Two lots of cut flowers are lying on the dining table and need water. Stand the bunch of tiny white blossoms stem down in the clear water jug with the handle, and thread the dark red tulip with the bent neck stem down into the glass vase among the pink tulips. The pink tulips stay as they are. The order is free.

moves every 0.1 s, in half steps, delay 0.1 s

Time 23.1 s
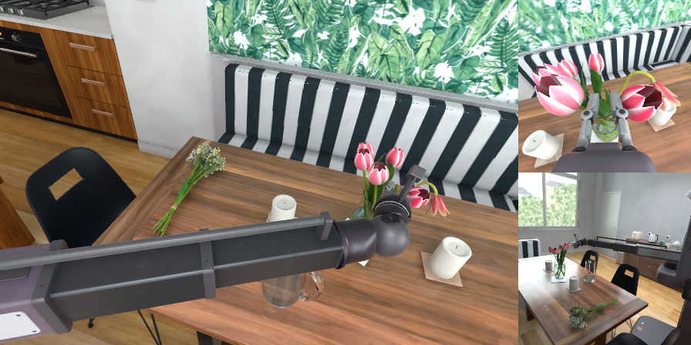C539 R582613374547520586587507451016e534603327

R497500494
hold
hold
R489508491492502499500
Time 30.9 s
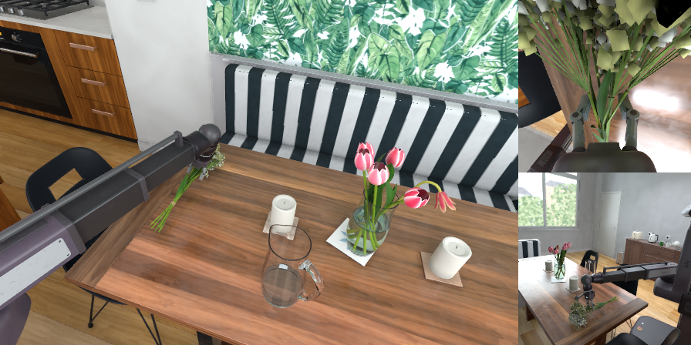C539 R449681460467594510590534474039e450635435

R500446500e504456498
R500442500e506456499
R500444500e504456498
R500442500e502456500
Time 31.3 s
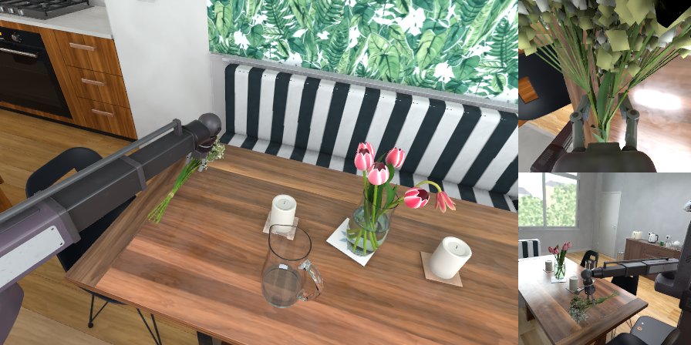C539 R449670460466594510590535474038e451625435

R500444500e502456500
R500442498e502456500
R500442498e502456500
R500444500e502456500
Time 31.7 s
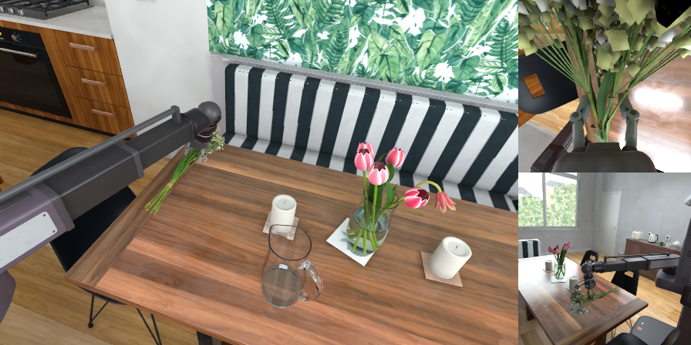C539 R449660460466593510590536474038e451615435

R500444500e502456502
R500444500e502456500
R500442500e502456500
R500442500e502456500
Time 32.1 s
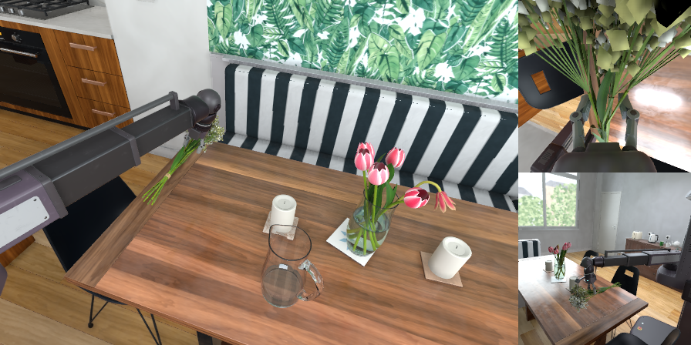C539 R449650460466594510590535474038e451605435

R500444500e502456500
R500444500e502456500
R500444500e502456500
R500442500e502456500
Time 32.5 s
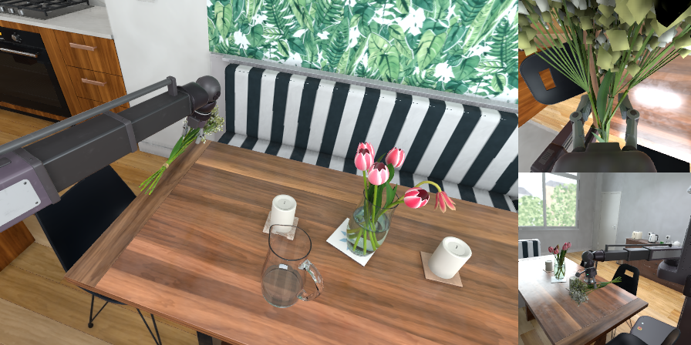C539 R449641460466593510590535474038e451595435

R500444500e502456500
R500444500e502456500
R500446500e500456500
R500444500e502456500
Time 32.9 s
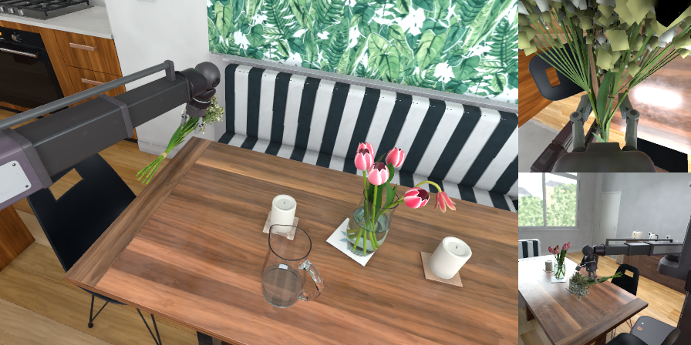C539 R449630460466594510590535474038e451585435

R500446500e502456500
R500444500e502456500
R500446500e502456500
R500450500e500456502
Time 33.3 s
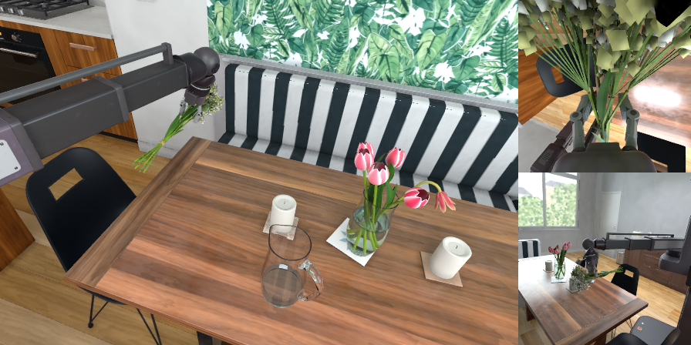C539 R449620460466594510590535474038e451575435

R500460500e498458502
R500472500e498472502
R500484500e500486500
hold
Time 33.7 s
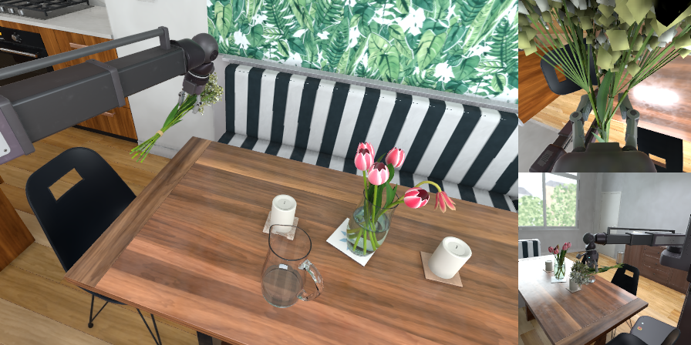C539 R449613460467594510590534474038e450567435

hold
hold
R511502491504502496500
R522502482511506493500
R532500469519508490500
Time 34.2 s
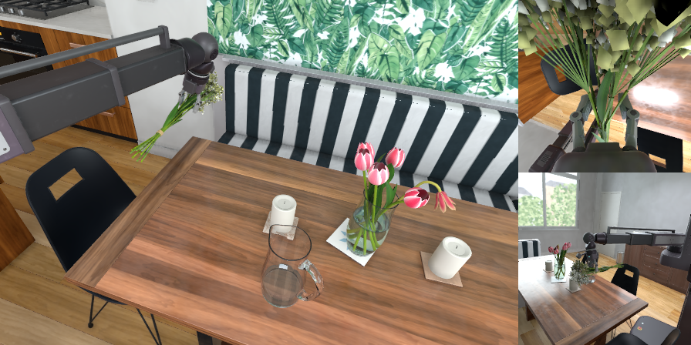C539 R450612460468594511591533474038e450566434

R541498460524510485500
R552496448531514479500
R559490438535516476500
R562482435537514474500
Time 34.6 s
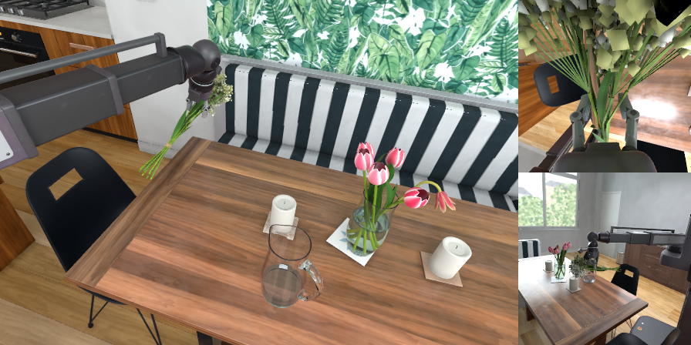C539 R459612451480594529592528472038e452566418

R560476432535514472500
R558470432535516472500
R558464432535516472500
R556458432535516472500
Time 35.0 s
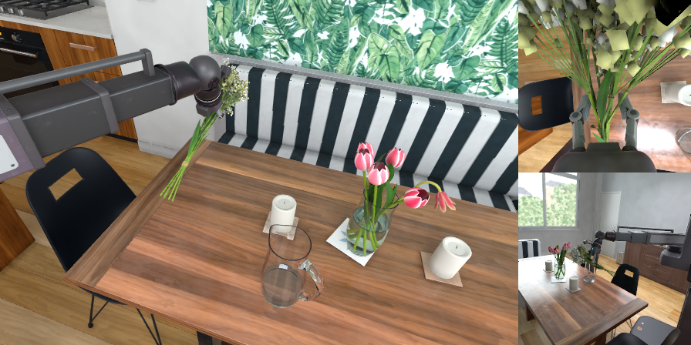C539 R472607437503584555593518468038e452566392

R554452432536516470500
R550448433534518470500
R548446433532518469500
R550442433532520469500
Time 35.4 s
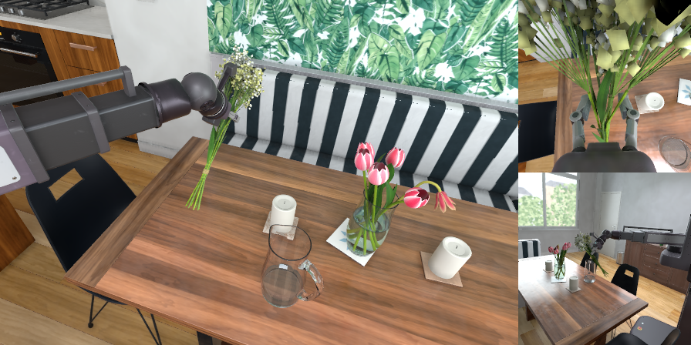C539 R482599424524566571592508461038e451566371

R550440433529522471500
R550440433527524471500
R550438433527526471500
R550438431525530471500
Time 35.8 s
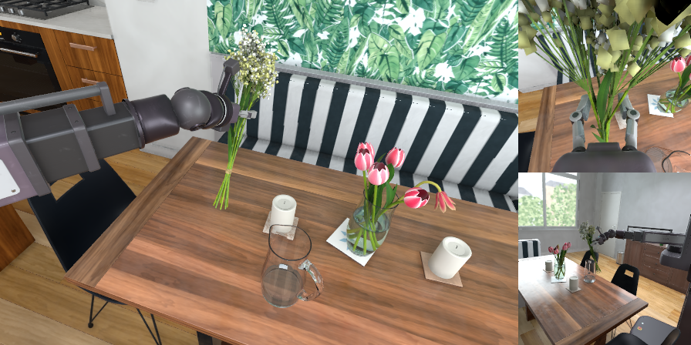C539 R494585407550538577584498446038e449566355

R550442431523534472500
R550446429521536476500
R548452431519536478500
R534468451512526485500
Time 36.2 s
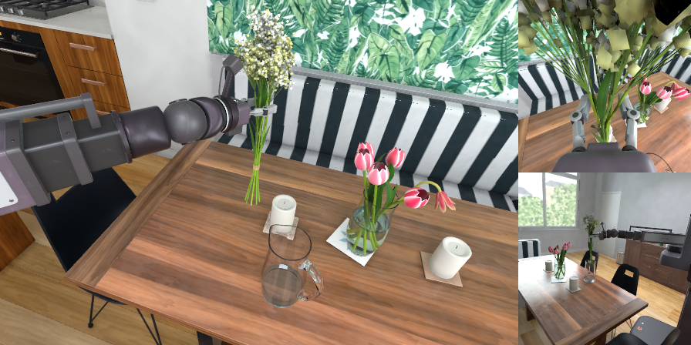C539 R505573391573513567568493427038e447566346

R517484476507516495500
R510492487504510496500
R510494487502508496500
R510494485502508498500
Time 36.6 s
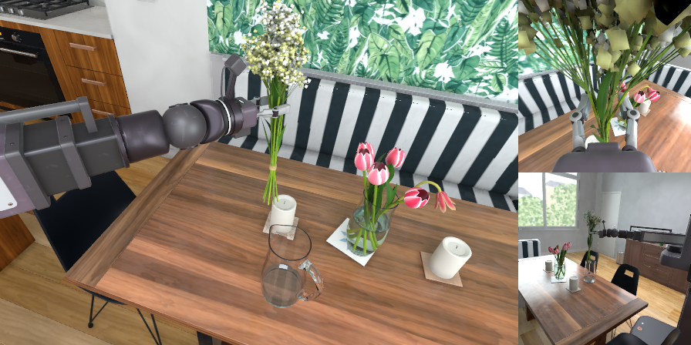C539 R510568383583504556556494417038e447566344

R510494485502508498500
R510494485502508498500
R510494487502508498500
R505496493
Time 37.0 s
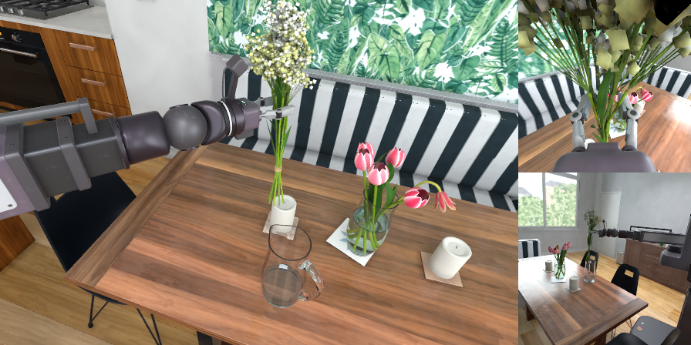C539 R512567381586501552552494415038e448566343

R502498498
hold
R500498500500500500500
hold
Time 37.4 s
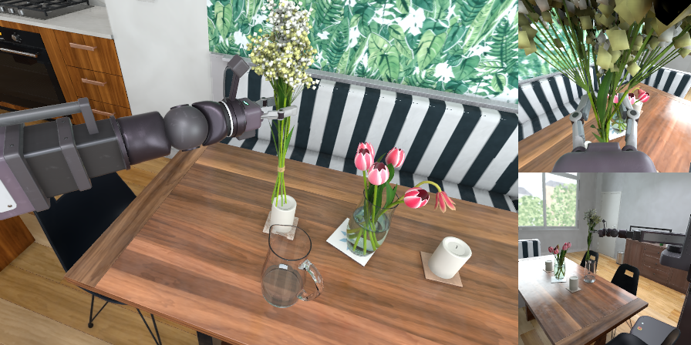C539 R513566379587500549549494413038e448566343

hold
R505494493502504496500
R512488485503510494500
R517484478505516493500
R521482472507522493500
R522484464507528493500
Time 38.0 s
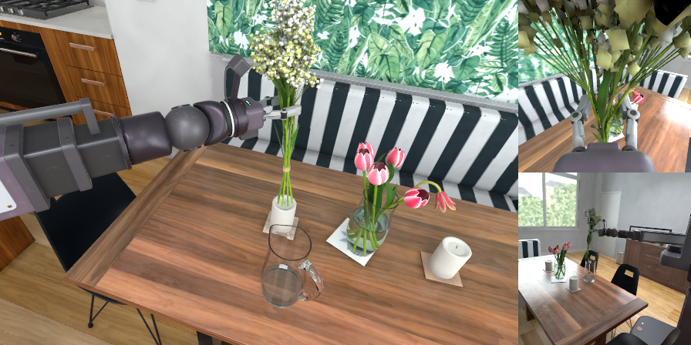C539 R514565377589497545545494411038e449566343

R523488458507530495500
R523496454506532499500
R522504452504532504500
R517514456501530508500
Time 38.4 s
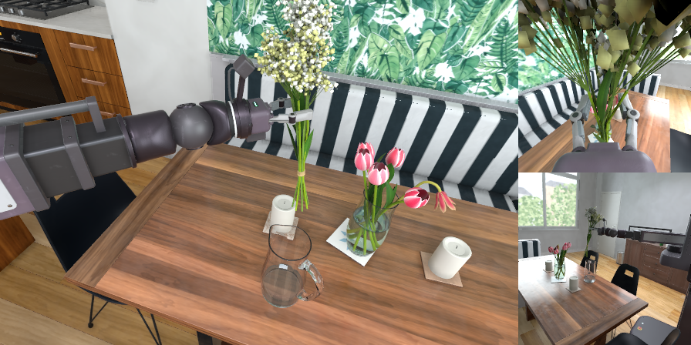C539 R520562368597491522522498403038e450566345

R513522459501528512500
R508526465500524516500
R505526472500520516500
R502520482499514512500
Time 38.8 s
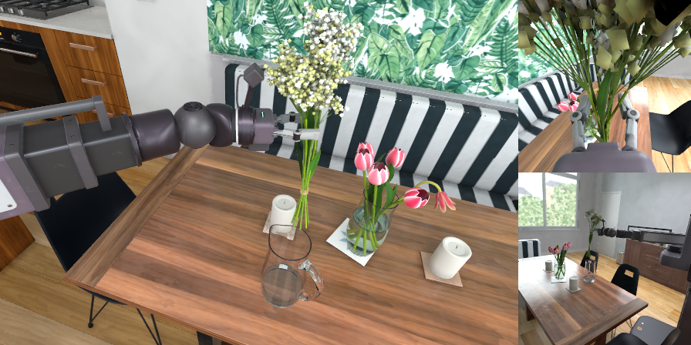C539 R523566359600499502502500400038e452566346

R501516490499508510500
R501508494
hold
R500500500
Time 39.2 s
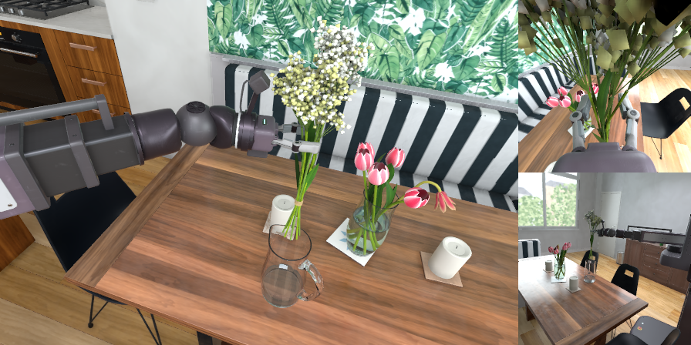C539 R523569356600506495495499400038e452566346

hold
hold
R500506500e500506500
R500516500e500516500
R500528500e500528500
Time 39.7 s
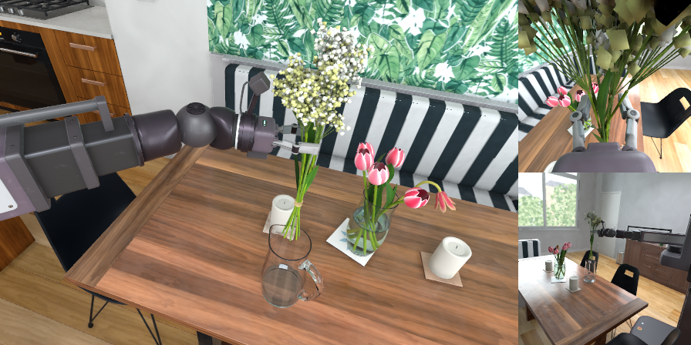C539 R523570356600507495495499400038e452567346

R500538500e500538500
R500548500e500542500
R500558500e502544500
R500556500e502544500
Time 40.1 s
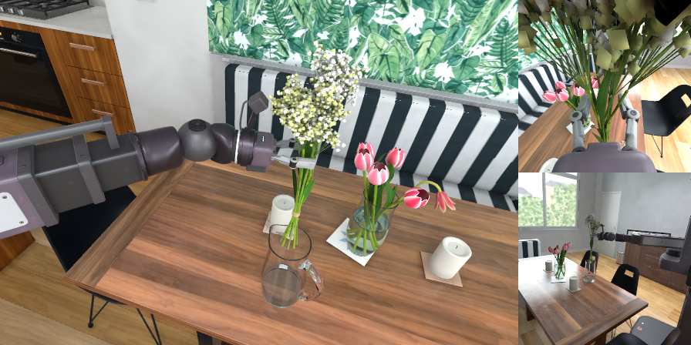C539 R523579356600507495495499400038e452574346

R500550500e500544500
R500550500e500544500
R500550500e500544500
R500552500e502544500
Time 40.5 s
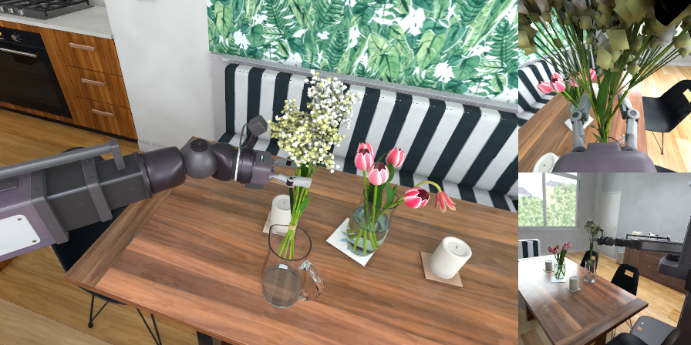C539 R523590356600508495495499400038e452584346

R500550500e502544500
R500548500e500544500
R502548500e502544500
R502550500e502544500
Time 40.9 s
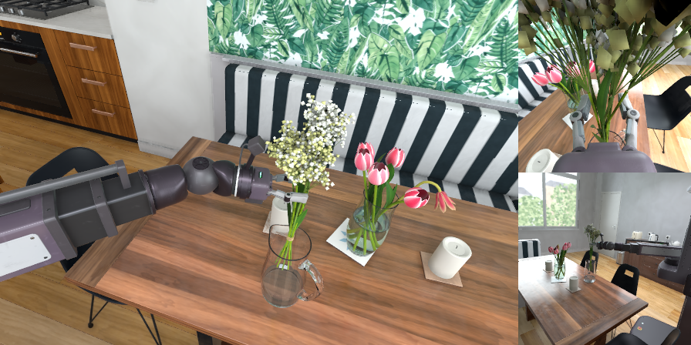C539 R523600356600508495495499400038e452594346

R500550498e500544500
R500550498e500544500
R500548500e500544500
R500544500e500544502
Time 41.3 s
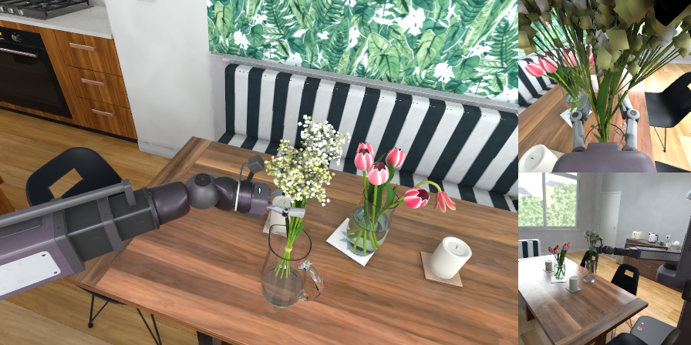C539 R523610356600508495495499400038e452604346

R500536500e500542502
R500522500e500528500
R500508500
hold
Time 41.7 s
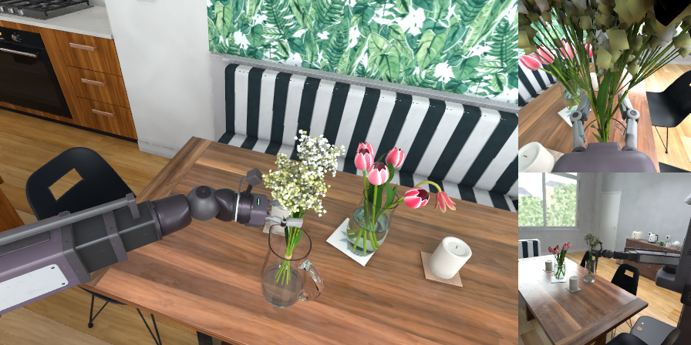C539 R523616356600506495495499400038e452613346

hold
hold
R504504496502502502500
R507508495504504504500
R511514491505508507500
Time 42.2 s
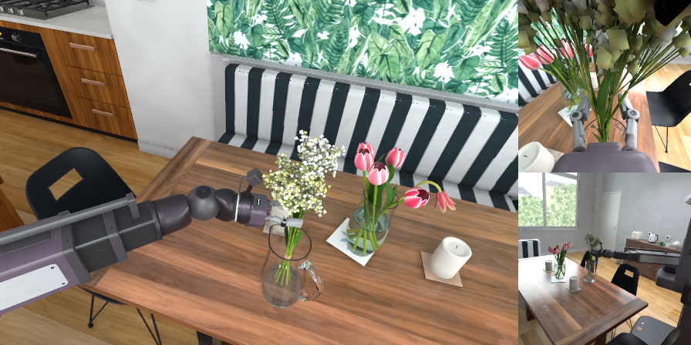C539 R523616356600507495495499400038e453613346

R513518489507510511500
R514520487507510511500
R513522489507508511500
R513522489509508513500
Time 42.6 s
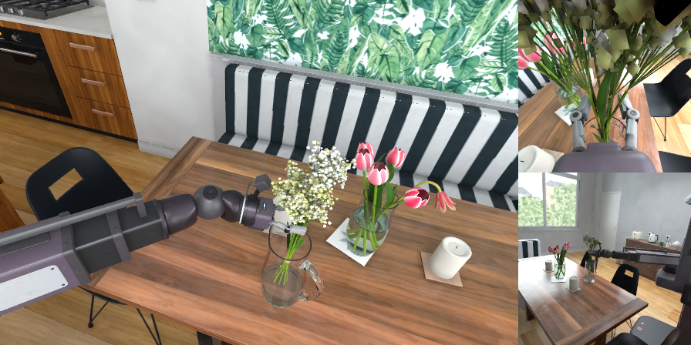C539 R526620353598514489488504401038e456613347

R511522491509508513500
R509516493505508511500
R506514497503506506500
hold
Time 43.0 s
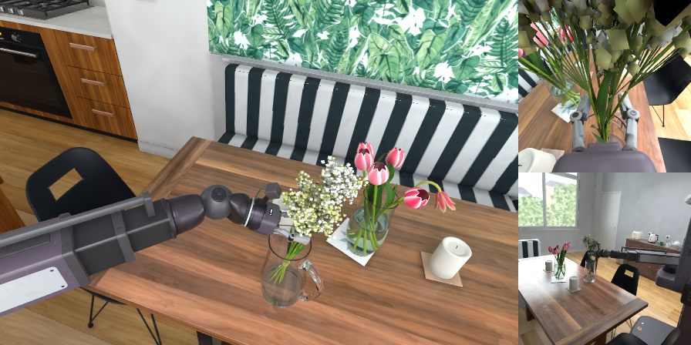C539 R528624351596523484482508402038e459613347

hold
hold
R500500500500500500532
hold
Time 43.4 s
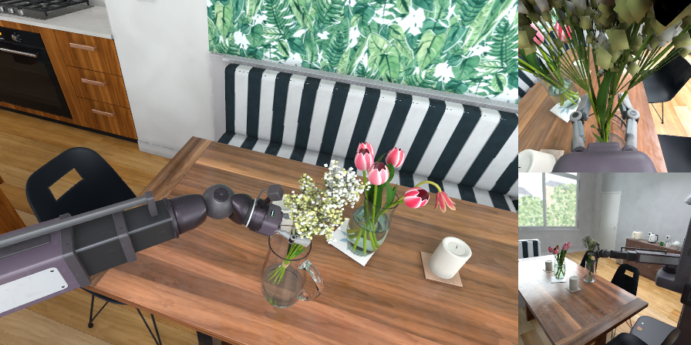C539 R529625351595525483481508402038e460613348

hold
hold
hold
hold
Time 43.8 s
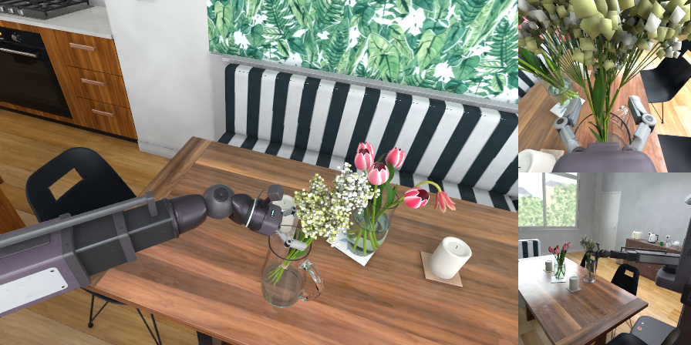C539 R529625351595525483481508402068e460613348

hold
hold
R498500500
R492500501500498500500
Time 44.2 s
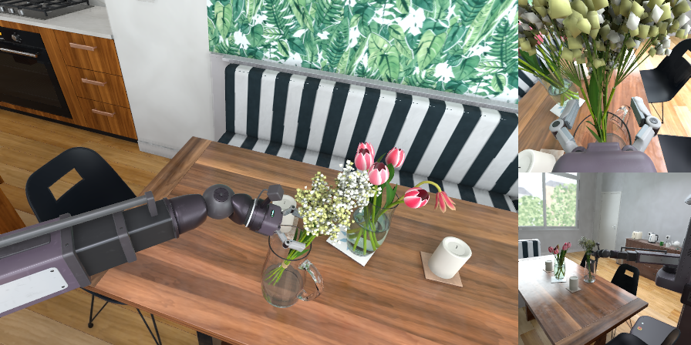C539 R529625351595525483481508402070e460613348

R481498504
R471498507502496500500
R461498510502496500500
R451498510502494500500
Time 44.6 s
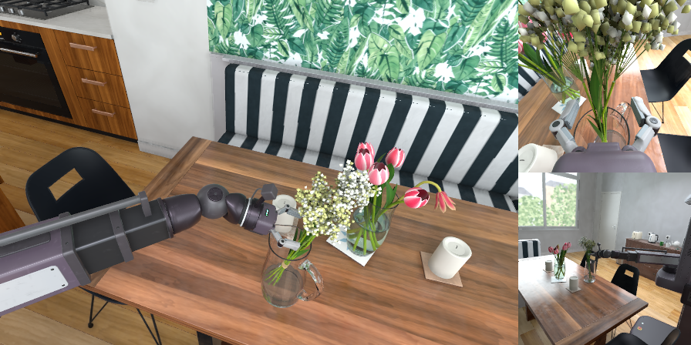C539 R525625352596525485482509402070e456613347

R442498512502494500500
R438498511502492500500
R441498509502492498500
R447498506502494500500
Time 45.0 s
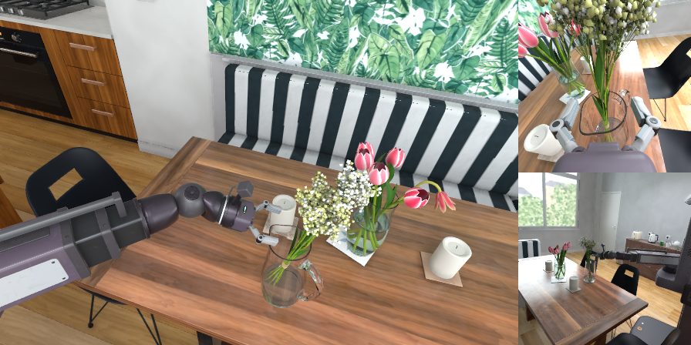C539 R513625354596524490487510401070e444613347

R457500505500496500500
R467500504500496500500
R477498503
hold
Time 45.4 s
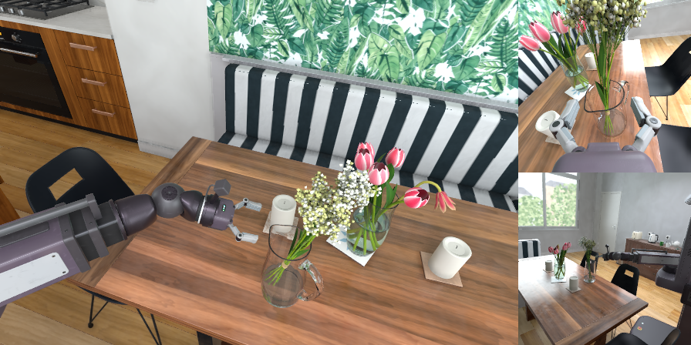C539 R503625356597524494491511401070e435613345

R498500500
hold
hold
hold
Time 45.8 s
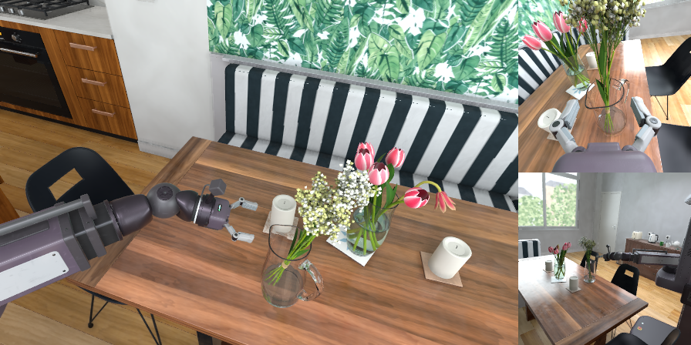C539 R502624356597524494491511401070e433613345

hold
hold
hold
hold
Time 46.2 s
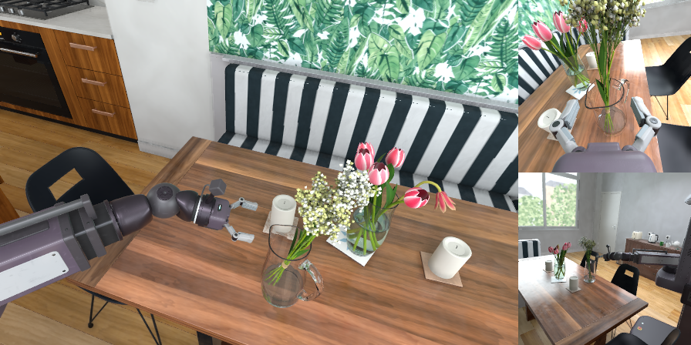C539 R502624356597524494491511401070e433613345

hold
hold
hold
hold
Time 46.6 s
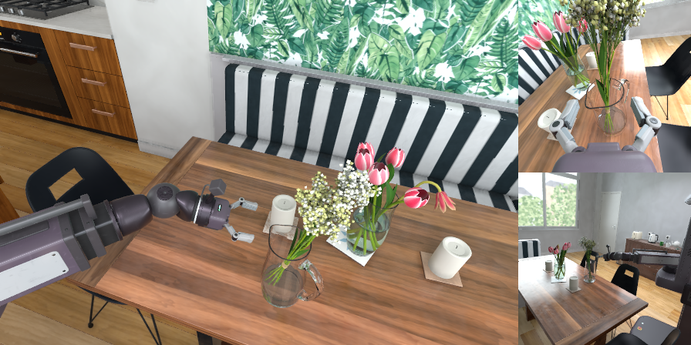C539 R502624356597524494491511401070e433613345

done
